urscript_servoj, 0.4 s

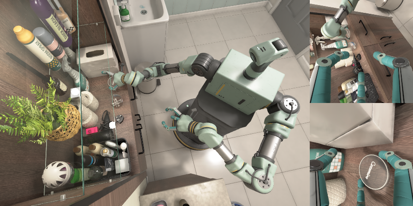R joints 0 44 32 117 46 -134 -81, 321 -702 941, 14 -79 -59, -10 58 -81, 108, tips 0 -72 147, 50 27 148, -50 27 148. L joints 86 9 -83 116 -125 49 -139, 359 -228 1049, 0 -84 -54, -49 47 -74, 67, tips 0 41 147, 36 -21 147, -36 -21 147. Torso joints 342. Camera 598 -144 1912, -29 -21 -94, -56 83 -1
servoj([-0.0006, 0.7668, 0.5662, 2.0493, 0.7987, -2.3330, -1.4074]) # right
rq_move(62) # right
set_thumb([0.000, -0.072, 0.147]) # right
set_index([0.050, 0.027, 0.148]) # right
set_middle([-0.050, 0.027, 0.148]) # right
servoj([1.4996, 0.1652, -1.4567, 2.0281, -2.1808, 0.8600, -2.4286]) # left
rq_move(135) # left
set_thumb([0.000, 0.041, 0.147]) # left
set_index([0.036, -0.021, 0.147]) # left
set_middle([-0.036, -0.021, 0.147]) # left
set_torso([0.342])

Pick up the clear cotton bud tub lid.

servoj([0.0410, 0.8588, 0.6234, 2.1832, 1.0533, -2.3203, -1.5772]) # right
rq_move(88) # right
set_index([0.040, 0.024, 0.148]) # right
set_middle([-0.042, 0.025, 0.148]) # right
set_thumb([0.000, 0.042, 0.146]) # left
